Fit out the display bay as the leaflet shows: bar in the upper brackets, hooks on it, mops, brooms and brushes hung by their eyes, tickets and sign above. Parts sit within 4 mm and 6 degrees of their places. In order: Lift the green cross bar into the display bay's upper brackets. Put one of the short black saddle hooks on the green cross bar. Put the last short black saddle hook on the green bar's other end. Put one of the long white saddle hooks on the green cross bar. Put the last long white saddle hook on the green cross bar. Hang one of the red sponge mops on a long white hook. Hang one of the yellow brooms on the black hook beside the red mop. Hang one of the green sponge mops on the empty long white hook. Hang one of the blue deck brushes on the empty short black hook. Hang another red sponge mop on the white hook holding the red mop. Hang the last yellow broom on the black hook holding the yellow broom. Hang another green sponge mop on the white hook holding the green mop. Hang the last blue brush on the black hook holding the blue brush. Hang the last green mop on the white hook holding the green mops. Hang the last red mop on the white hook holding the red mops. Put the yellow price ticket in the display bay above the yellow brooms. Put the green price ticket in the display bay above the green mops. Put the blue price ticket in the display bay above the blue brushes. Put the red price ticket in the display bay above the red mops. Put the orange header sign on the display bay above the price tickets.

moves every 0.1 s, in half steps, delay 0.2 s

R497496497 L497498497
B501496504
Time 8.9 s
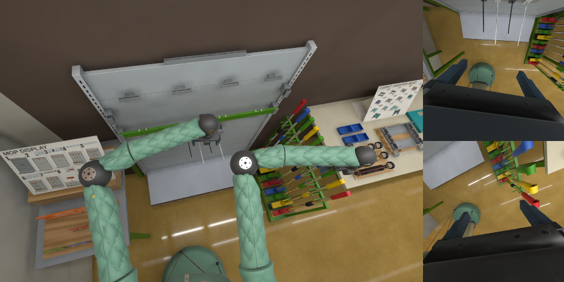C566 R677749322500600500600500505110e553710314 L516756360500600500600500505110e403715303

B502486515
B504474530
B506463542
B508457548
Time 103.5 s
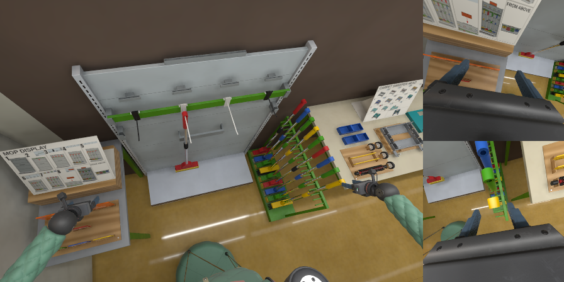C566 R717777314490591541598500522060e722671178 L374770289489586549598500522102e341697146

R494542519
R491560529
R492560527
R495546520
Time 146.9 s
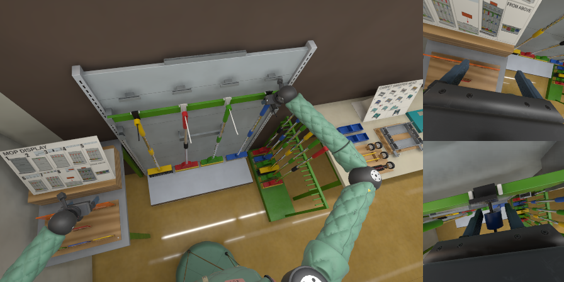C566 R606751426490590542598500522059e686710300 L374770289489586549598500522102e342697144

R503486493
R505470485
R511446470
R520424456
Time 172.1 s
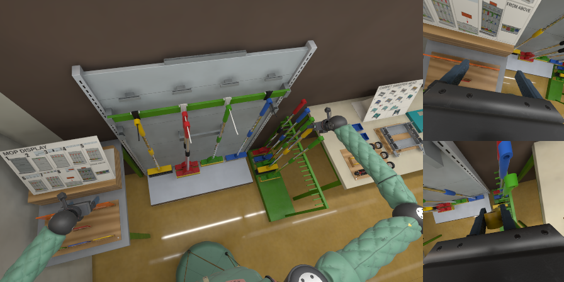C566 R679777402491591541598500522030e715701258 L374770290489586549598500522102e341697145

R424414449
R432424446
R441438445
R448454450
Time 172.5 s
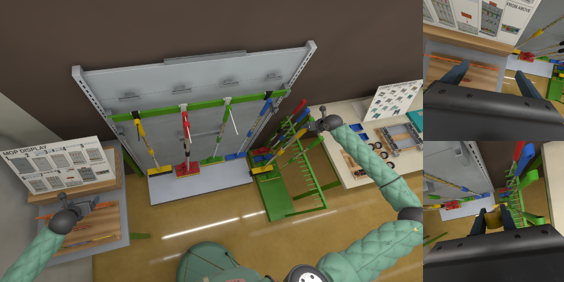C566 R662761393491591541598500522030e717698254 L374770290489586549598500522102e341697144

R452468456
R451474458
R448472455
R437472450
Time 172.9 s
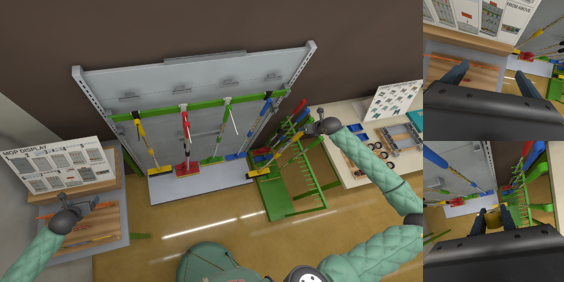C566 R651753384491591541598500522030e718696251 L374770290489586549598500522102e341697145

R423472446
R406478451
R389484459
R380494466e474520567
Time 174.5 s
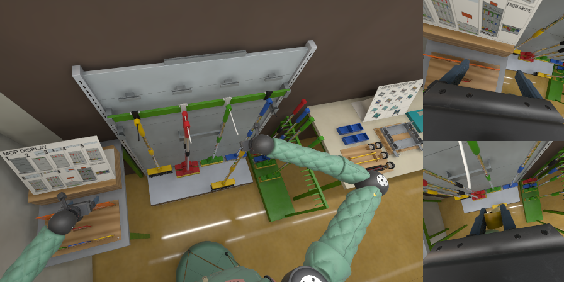C566 R561748356491591541598500522030e684711302 L374771290489586549598500522102e341697144

R380494466e381522580
R383498467e380518573
R383496467
R383494467
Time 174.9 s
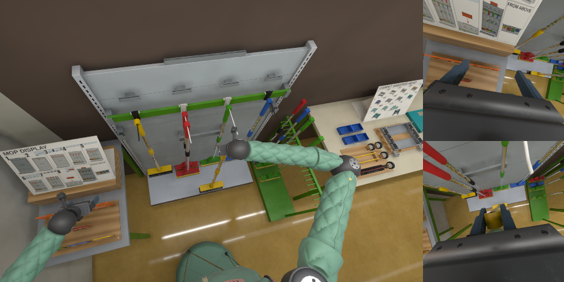C566 R534748350491591541598499522030e661715319 L374771289489586549598500522102e342697144

R379496467
R381496468e367510548
R379496467e363506542
R383494467e367506532
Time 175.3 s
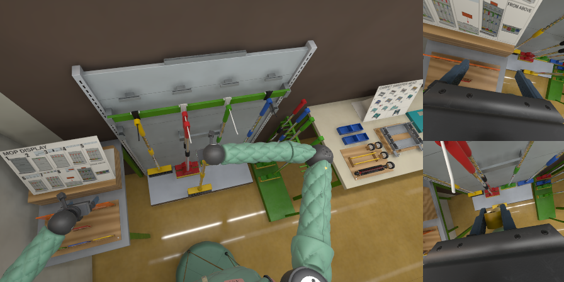C566 R509748344491591541598500522030e634718331 L374771289489586549598500522102e342697144

R382494465e361508525
R383494467e365506518
R384494470e368504511
R389496470e373504504
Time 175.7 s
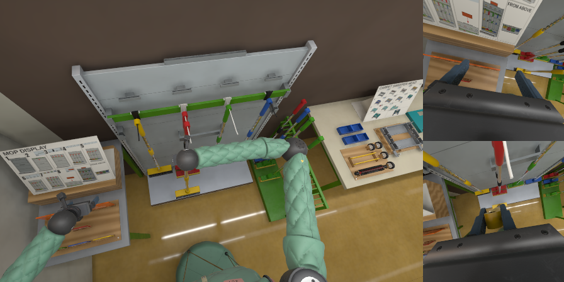C566 R483748338491591541598499522030e607718337 L374771289489586549598500522102e342697144

R399494472e380500499
R408494481
R415494495
R425496517
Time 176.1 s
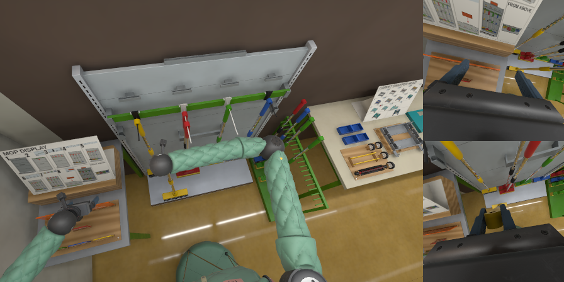C566 R462748334491591541598500522030e589718338 L374771289489586549598500522102e341697144

R434496539
R444496561e446488493
R452494573e452484494
R464492565e459486495
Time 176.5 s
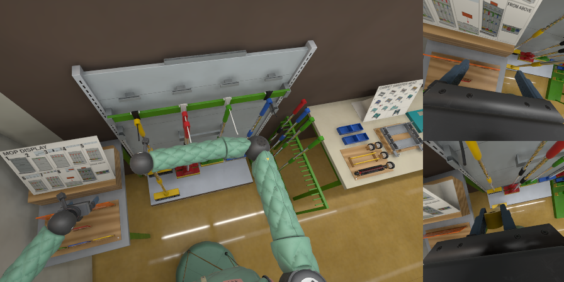C566 R443748339491591541598500522030e571717337 L374771289489586549598500522102e341697145

R474494548
R486494527
R492492512
hold
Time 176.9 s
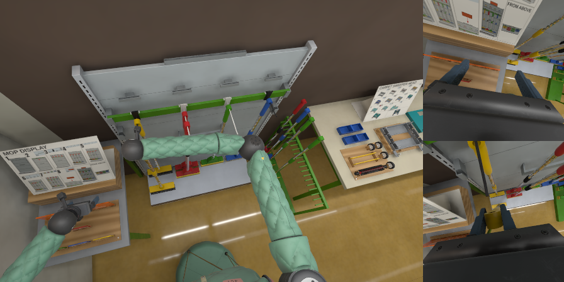C566 R435748351491591541598500522030e566715337 L374771290489586549598500522102e341697144

R503494499
R504496500
hold
hold
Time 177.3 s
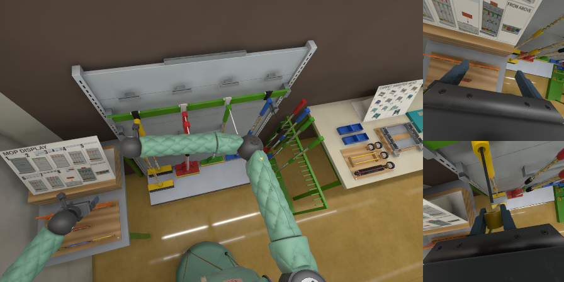C566 R434748352491591541598500522030e565715336 L374770289489586549598500522102e341697144

hold
hold
hold
R505496498
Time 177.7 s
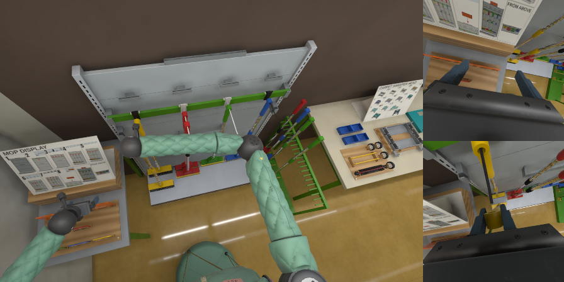C566 R434748352490591541598500522030e566715336 L374771289489586549598500522102e341697144

R507496499
hold
R505494498
hold
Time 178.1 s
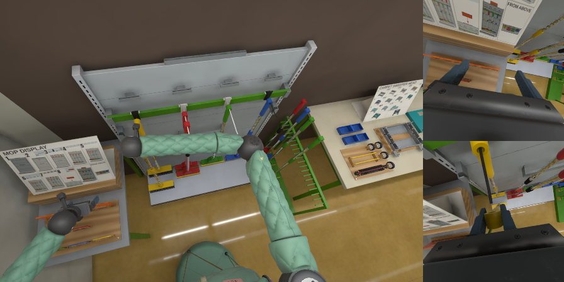C566 R435748352491591541598500522030e566715337 L374771289489586549598500522102e341697144

hold
hold
hold
R503494508503500499500
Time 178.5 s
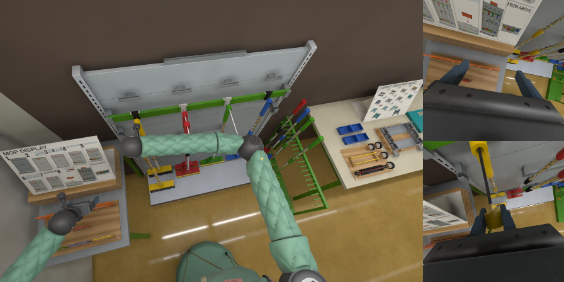C566 R435748352491591541598500522030e566715337 L374771289489586549598500522102e341697144

R501494518
R497496527
R494496532501500503500
R494496537
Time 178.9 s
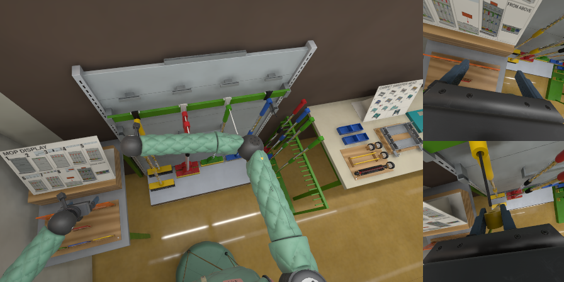C566 R435748355492591541598499522030e565714336 L374770289489586549598500522102e341697144

R494498539
R494500543e476494496
R492500547e469490495
R494498539
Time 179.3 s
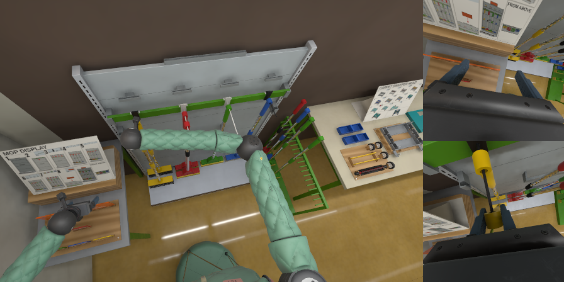C566 R433749363490590541598501522030e564714336 L374771289489586549598500522102e341697144

R496500524
R500500511
R504500502
R503498497
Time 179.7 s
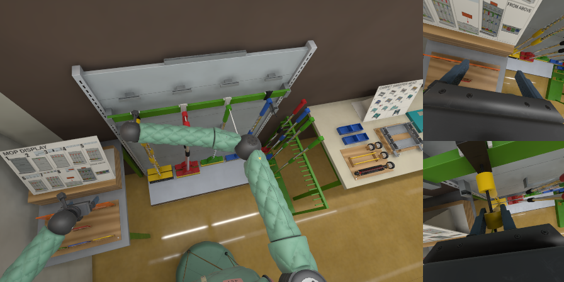C566 R431750371491590542598500522030e563713336 L374771289489586549598500522102e342697144

hold
hold
hold
hold
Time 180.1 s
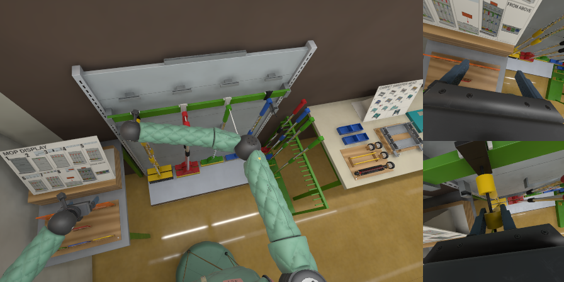C566 R431750371491590542598500522030e563713336 L374770289489586549598500522102e342697144

hold
R503498499500500500530
hold
hold
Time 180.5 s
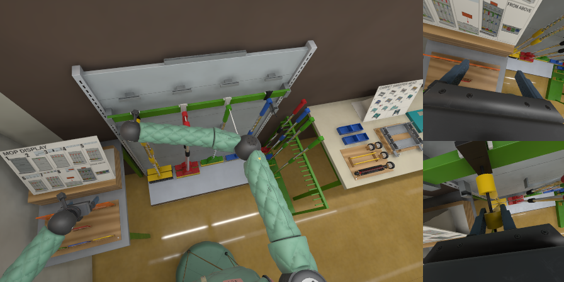C566 R431750371490591541598500522030e563714336 L374771289489586549598500522102e341697144

hold
hold
hold
R504494495
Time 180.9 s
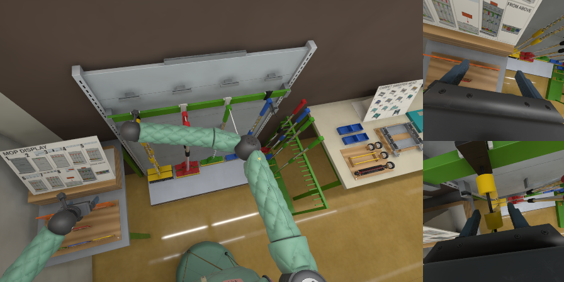C566 R431750371490590542598500522060e562714336 L374771289489586549598500522102e341697144

R507482490
R509464484
R515442476
R525426469e498470504
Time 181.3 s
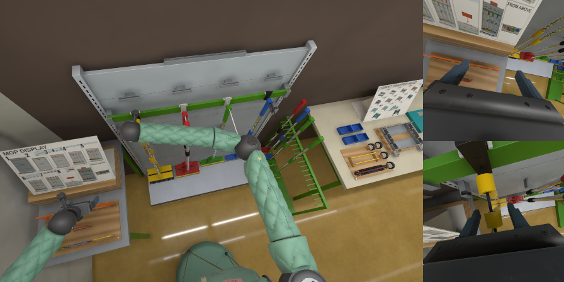C566 R431749371490590542598500522060e563713336 L374771289489586549598500522102e341697144

R547434479e523472508
R570454496e543482511
R595476512
R607490522
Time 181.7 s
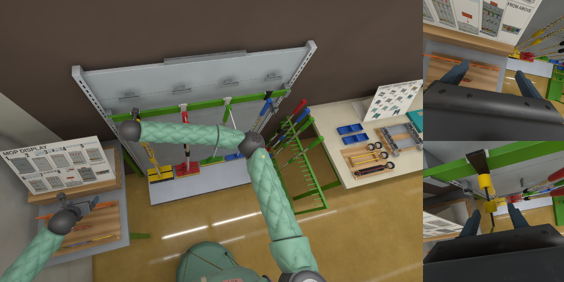C566 R436737366490590542598500522060e567708338 L374771289489586549598500522102e341697144

R611498526
R613496527e591508503
R609496525e590500501
R614496525
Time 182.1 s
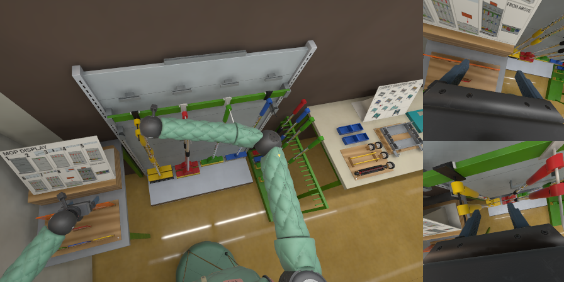C566 R460734370490590542598501522060e592709340 L374770290489586549598500522102e341697144

R610498523
R611496526
R615496527e590500486
R613496527
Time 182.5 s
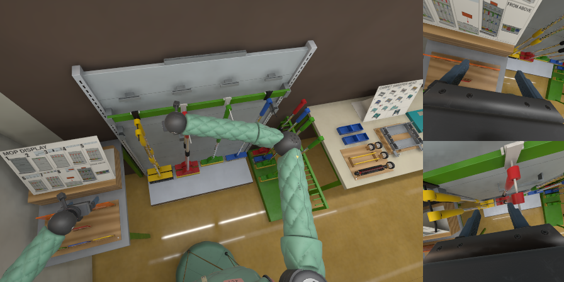C566 R482734375490590542598500522060e614710337 L374770289489586549598500522102e342697144

R612496524
R612496524
R614496525e587498471
R613496527
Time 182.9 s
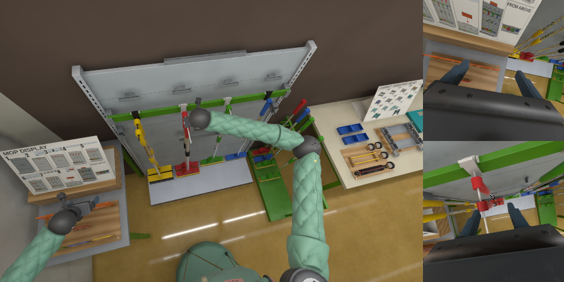C566 R503734380490590542598500522060e630709334 L374770289489586549598500522102e342697144

R611496526
R612498524
R616496526e577498460
R613496527e573490460
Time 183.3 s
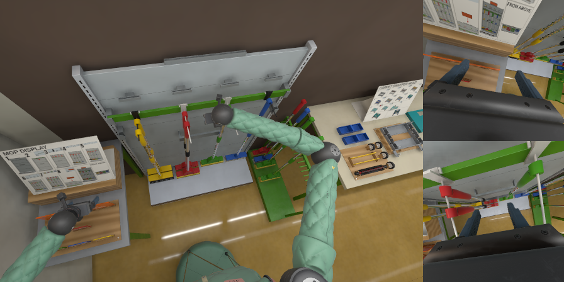C566 R529734386490590542598500522060e655709323 L374770289489586549598500522102e342697144

R613496527
R614496525
R614494525
R612496524
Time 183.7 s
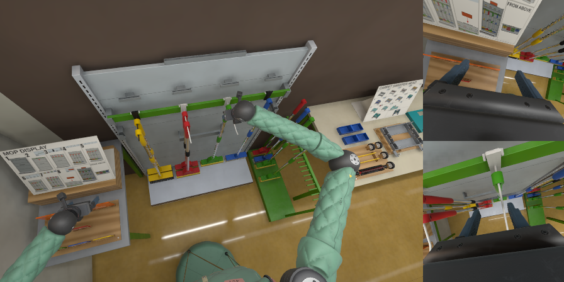C566 R549734390490590542598500522060e668708316 L374771289489586549598500522102e342698144

R614498525e555490455
R613496527
R611496526
R614498525
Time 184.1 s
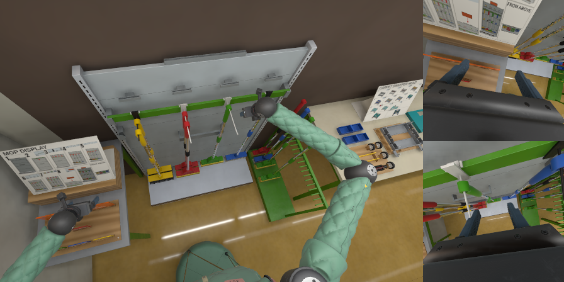C566 R575733396490590542598500522060e685705302 L374770289489586549598500522102e342697144

R614496525
R613496527e534490463
R609498525e532492464
R609496525e528492467
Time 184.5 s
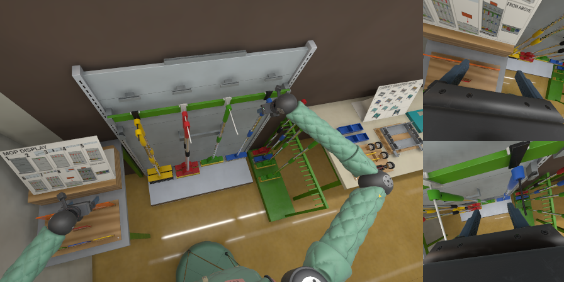C566 R596733401490590542598500522060e693705293 L374770289489586549598500522102e342697144

R610498523e525492469
R612494524
R609500521
R612508520
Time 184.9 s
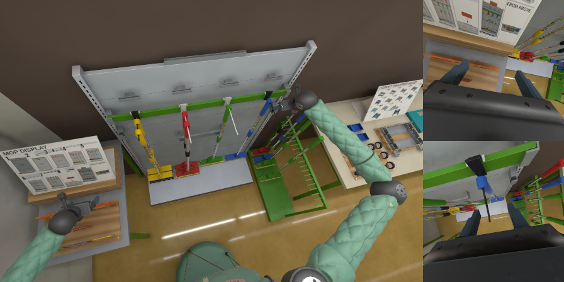C566 R619733406490590542598500522060e701702284 L374771289489586549598500522102e342697144

R611514517
R609522512
R605532505
R603538500
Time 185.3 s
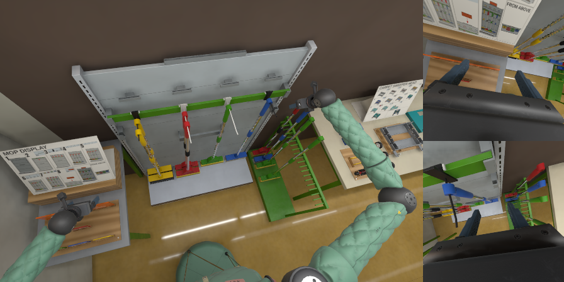C566 R645735410490590541598501522060e707701274 L374770290489586549598500522102e341697144

R600548497
R597554493
R594558490
R591560488
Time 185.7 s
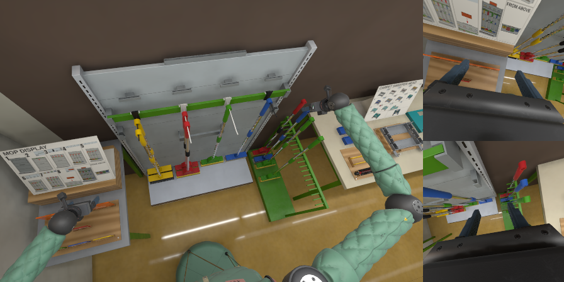C566 R664743411490590542598501522060e711701268 L374770289489586549598500522102e341697144

R588566494
R580572503
R562576517e488514521
R543578526
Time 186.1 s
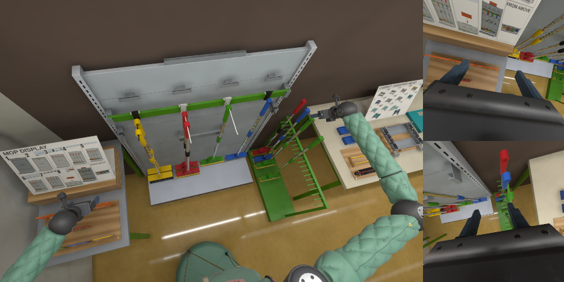C566 R685759409490590542598501522060e714702262 L374770289489586549598500522102e341697145

R524562529
R512546523499500497500
R504522511
R499506502
